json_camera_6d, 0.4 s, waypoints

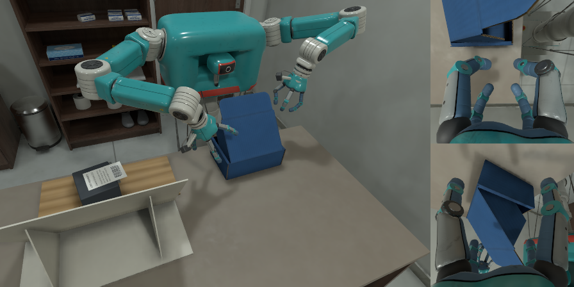R -2 -10 857, 36 43 83, -17 -84 51, 126, tips 0 -73 123, 73 0 123, 0 73 123, -72 0 123. L 261 -145 1000, -31 78 54, -87 -46 15, 47, tips 0 31 123, 30 0 123, 0 -29 123, -30 0 123. Base. Camera 1531, 6 -76 -65
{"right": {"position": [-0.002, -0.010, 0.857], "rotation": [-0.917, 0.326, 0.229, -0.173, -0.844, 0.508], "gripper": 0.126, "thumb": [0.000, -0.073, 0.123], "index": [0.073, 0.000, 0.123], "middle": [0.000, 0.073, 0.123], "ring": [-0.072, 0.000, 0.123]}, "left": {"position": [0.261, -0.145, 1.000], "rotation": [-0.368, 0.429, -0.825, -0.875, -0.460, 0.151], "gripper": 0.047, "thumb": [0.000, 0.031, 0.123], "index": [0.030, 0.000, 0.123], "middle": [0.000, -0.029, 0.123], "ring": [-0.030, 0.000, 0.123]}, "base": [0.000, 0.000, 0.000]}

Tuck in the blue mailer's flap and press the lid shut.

{"right": {"position": [0.049, -0.004, 0.824], "rotation": [-0.684, 0.615, 0.392, -0.337, -0.743, 0.578], "gripper": 0.126, "thumb": [0.000, -0.072, 0.124], "index": [0.073, 0.000, 0.123], "middle": [0.000, 0.073, 0.123], "ring": [-0.073, 0.000, 0.124]}, "left": {"position": [0.223, -0.189, 1.002], "rotation": [-0.383, 0.495, -0.780, -0.899, -0.393, 0.193], "gripper": 0.042, "thumb": [0.000, 0.029, 0.123], "index": [0.029, 0.000, 0.123], "middle": [0.000, -0.028, 0.123], "ring": [-0.028, 0.000, 0.123]}, "base": [0.000, 0.000, 0.000]}
